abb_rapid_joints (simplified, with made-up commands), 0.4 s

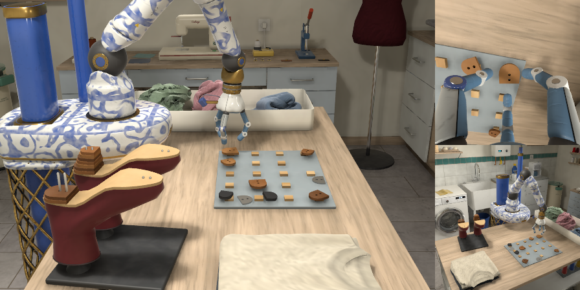R joints 10 38 28 123 -33 31 -27, 408 88 73, -8 -1 -100, 34 94 -3, 58, tips 0 -37 147, 32 19 147, -32 19 146. Torso joints 592. Base. Camera 424 -1460 637, -3 93 -36, 100 3 -2
MoveAbsJ [10.3,37.9,28.2,123.3,-33.1,31.0,-27.0], v10, fine, tool0;
g_MoveTo 58.2;
Set_thumb [0.0,-37.4,146.6];
Set_index [31.9,18.6,146.6];
Set_middle [-31.9,18.5,146.4];
Set_torso [591.5];
Set_base [0.0,0.0,0.0];

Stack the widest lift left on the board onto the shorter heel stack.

MoveAbsJ [8.4,39.8,26.6,122.6,-34.4,29.1,-25.4], v40, fine, tool0;
g_MoveTo 58.4;
Set_thumb [0.0,-37.7,146.7];
Set_index [32.1,18.8,146.6];
Set_middle [-32.2,18.7,146.4];
